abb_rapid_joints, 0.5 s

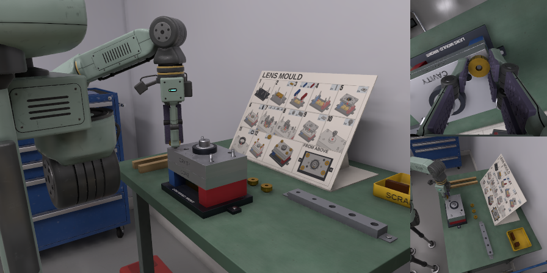R joints -91 104 50 131 51 109 155, 477 98 986, -1 0 -100, 45 89 0, 26. Torso joints 568. Base. Camera 76 -605 1188, 56 79 -24, 81 -58 -4
MoveAbsJ [-90.6,104.3,49.8,130.6,51.1,108.6,155.0], vmax, fine, tool0;
g_MoveTo 25.8;
Set_torso [567.8];
Set_base [0.0,0.0,0.0];

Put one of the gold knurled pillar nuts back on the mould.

MoveAbsJ [-89.0,102.6,49.2,130.7,51.7,110.3,160.9], vmax, fine, tool0;
g_MoveTo 18.3;
Set_torso [568.6];
Set_base [0.0,0.2,0.0];
